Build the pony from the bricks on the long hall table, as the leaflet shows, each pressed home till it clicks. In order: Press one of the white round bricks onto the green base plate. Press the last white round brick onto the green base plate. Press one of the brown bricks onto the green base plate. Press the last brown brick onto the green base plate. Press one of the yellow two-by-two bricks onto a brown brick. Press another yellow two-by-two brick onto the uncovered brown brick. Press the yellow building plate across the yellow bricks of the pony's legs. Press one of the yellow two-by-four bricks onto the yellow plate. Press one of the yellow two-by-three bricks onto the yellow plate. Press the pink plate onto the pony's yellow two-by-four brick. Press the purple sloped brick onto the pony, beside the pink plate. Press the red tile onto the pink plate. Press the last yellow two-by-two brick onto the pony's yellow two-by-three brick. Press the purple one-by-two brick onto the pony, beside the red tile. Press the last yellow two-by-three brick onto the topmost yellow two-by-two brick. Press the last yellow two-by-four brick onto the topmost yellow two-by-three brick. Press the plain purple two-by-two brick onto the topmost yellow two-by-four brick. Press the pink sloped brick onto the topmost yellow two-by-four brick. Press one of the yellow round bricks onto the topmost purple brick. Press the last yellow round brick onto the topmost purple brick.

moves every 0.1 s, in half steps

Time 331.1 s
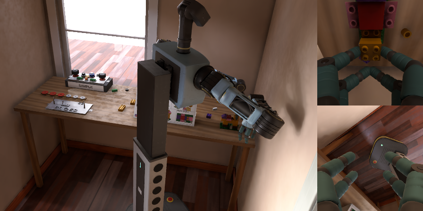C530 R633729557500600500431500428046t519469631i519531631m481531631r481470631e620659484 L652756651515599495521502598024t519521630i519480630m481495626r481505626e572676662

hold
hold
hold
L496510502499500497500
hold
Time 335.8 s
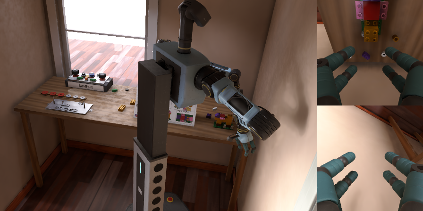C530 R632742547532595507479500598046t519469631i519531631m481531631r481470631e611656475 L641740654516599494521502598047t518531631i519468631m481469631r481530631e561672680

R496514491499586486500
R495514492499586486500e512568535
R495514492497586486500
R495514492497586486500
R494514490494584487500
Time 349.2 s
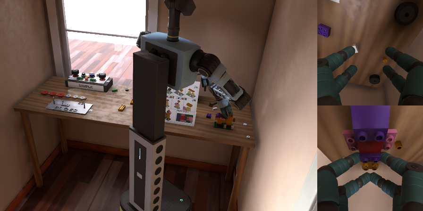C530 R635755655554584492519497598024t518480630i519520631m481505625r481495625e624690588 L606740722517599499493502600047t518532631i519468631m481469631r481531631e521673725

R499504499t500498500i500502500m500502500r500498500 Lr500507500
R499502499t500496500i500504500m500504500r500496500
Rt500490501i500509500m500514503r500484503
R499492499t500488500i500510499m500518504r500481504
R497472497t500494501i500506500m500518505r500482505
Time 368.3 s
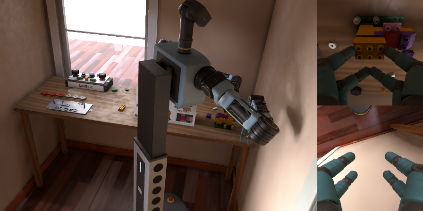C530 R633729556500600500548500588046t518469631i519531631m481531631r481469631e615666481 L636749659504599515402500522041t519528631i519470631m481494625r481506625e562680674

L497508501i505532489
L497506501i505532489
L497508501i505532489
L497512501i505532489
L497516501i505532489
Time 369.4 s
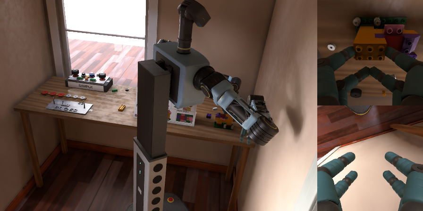C530 R632729555500600500548499588046t518469631i519531631m481531631r481469631e615666482 L637752659505599515402501522041t518528630i519471631m481494625r481506625e563681672

Lr500490495
R498500503 Lt500481495i500529491m500508496r500492496
R480506514500494500500 L496514502t500493499i500511498m500503499r500497499
R460514530500488500500 L496510502t500501500i500499500m500499500r500501500
R434522548500478500500 L496508502t500503500i500497500m500497500r500503500
R413528561500470500500 L497500501t500505500i500496500m500495500r500505500
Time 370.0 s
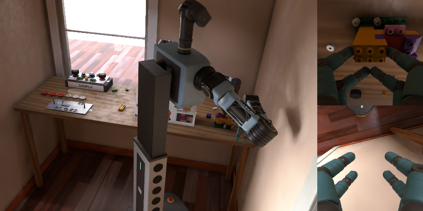C530 R626732560500600500541500591046t518469631i519531631m481531631r481469631e615670484 L637753660504599515402501522046t518531630i519468631m481492626r481508626e562681672

R398532566500462500500 L497492501t500513500i500487500m500476504r500524504
R393534568500458500500 L496486500t500513501i500490500m500474505r500526505e504490505
R393534570500454500500 L496472500t500505501i500496500m500477504r500523504
R394534573500452500500 L496452500t500498500m500486502r500514502
R394534573500450500500 L495426502497500501500
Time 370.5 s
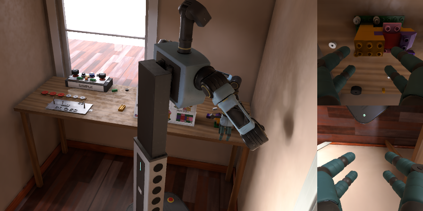C530 R605739575500600500511500599046t518469631i519531631m481531631r481469631e615685498 L636748660505599516402501522064t518540631i519460631m481465631r481535631e562680674

R395534571500450500500 L491402504495500502500r500504500
R393534570500452500500 L483386506492500502500m500498500
R393534570502454501500 L473376510491500504500
R396534570502456501500 L462376515491500504500r500501500
R400534567502460501500 L449380517489500503500m500499500e470462549
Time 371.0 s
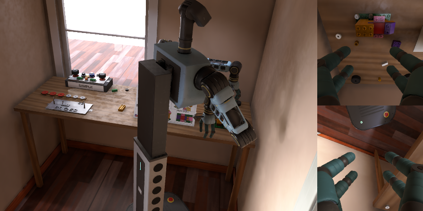C530 R586746588500600499480501598046t518469631i519531631m481531631r481469631e611697517 L633727661504599511402501522062t518539631i519461631m481462631r481538631e559674682

R411530560500468500500 L432390523488500505500
R424524549501474498500 L417402529488500505500
R447516532 L408410533488500505500
R472508516502492501500 L406418532490500506500e427458555
L418424527493500505500e436452549
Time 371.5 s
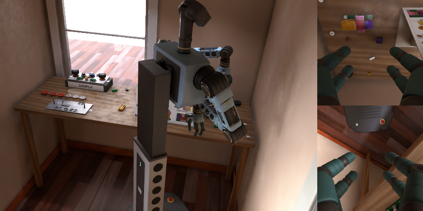C530 R572751598501600499464501593046t518469631i519531631m481531631r481469631e605702530 L617707667502600503402502522062t518539631i519461631m481462631r481538631e547667694

L436432519494500503500
L459452511
hold
L490490501
L497496498499500502500
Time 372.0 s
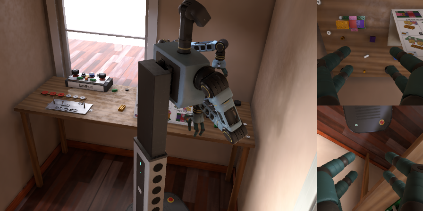C530 R572751598500600500464500593046t518469631i519531631m481531631r481469631e605702530 L609698670501600500402501522062t518539631i519461631m481462631r481538631e540661698

hold
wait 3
R499500497 L498500495
R500500496
hold
hold
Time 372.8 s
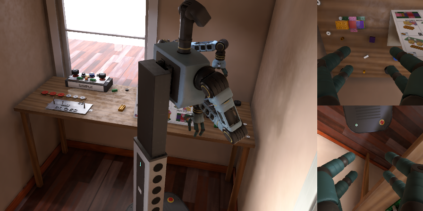C530 R572751598500600500464500593046t518469631i519531631m481531631r481469631e606702529 L609698669501600500402501522062t518539631i519461631m481462631r481538631e540661698

hold
hold
B499504505
B497511514
B495519524
B492527534
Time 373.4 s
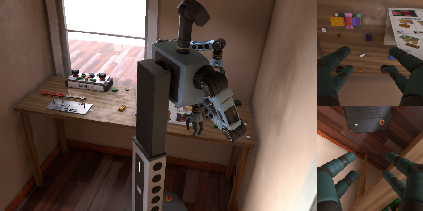C530 R570751600500600500461500592046t518469631i519531631m481531631r481469631e604702536 L605698673500600500402500519062t518539631i519461631m481462631r481538631e532661702

B489534544
B487541553
B485546560
L496498499 B483551567
B482555572
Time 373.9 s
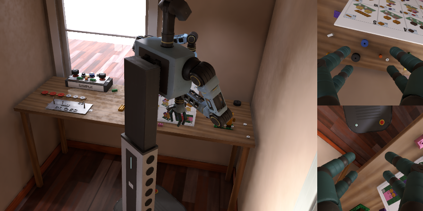C530 R544751626500600500442500582046t518469631i519531631m481531631r481469631e593702568 L562698705500600500400500497062t518539631i519461631m481462631r481538631e488661716

B481558576
B479560578
B479561579
B479560579
B480558577
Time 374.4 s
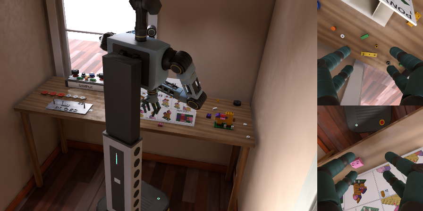C530 R502751650501600500421501561046t518469631i519531631m481531631r481469631e566702609 L496698731501600500405501468062t518539631i519461631m481462631r481538631e422661719

B481556574
B482553569
R503500497 B484548563
B486542555
B489536547
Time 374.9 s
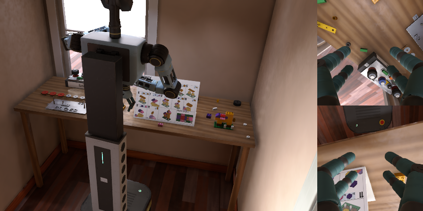C530 R462751660501600500408501539046t518469631i519531631m481531631r481469631e535702636 L435698736501600500416501445062t518539631i519461631m481462631r481538631e368661707

B491530538
B494522529
B496514518
B498506508
hold
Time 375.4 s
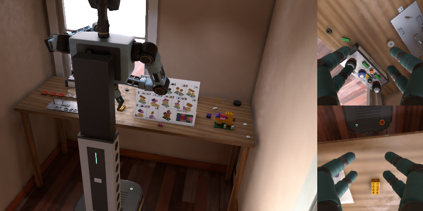C530 R446751661501600500405501530046t518469631i519531631m481531631r481469631e521702644 L413698734501600500422501438062t518539631i519461631m481462631r481538631e348662699

hold
hold
hold
hold
hold
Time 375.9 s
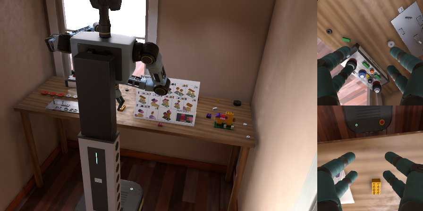C530 R447751661500600500405500530046t518469631i519531631m481531631r481469631e521702644 L414698734501600500422501438062t518539631i519461631m481462631r481538631e348661699

hold
hold
R508502525
R513502557
R519496592
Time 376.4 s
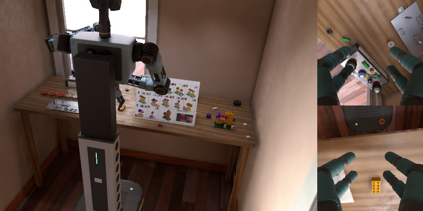C530 R448751664501600500405500530046t518469631i519531631m481531631r481469631e521701646 L414698734501600500422501438062t518539631i519461631m481462631r481538631e348661699

R522488614
R527486627
R527492629
R526516621
R523544606502498500500
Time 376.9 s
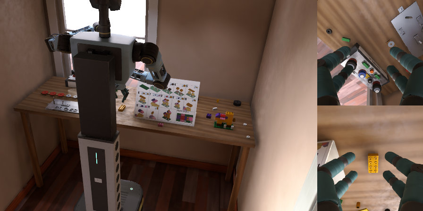C530 R452751689501600499405501530046t518469631i519531631m481531631r481469631e520697655 L414698734501600500422501438062t518539631i519461631m481462631r481538631e348661699

R517564578
R512570549
R508552523
R505530507
hold
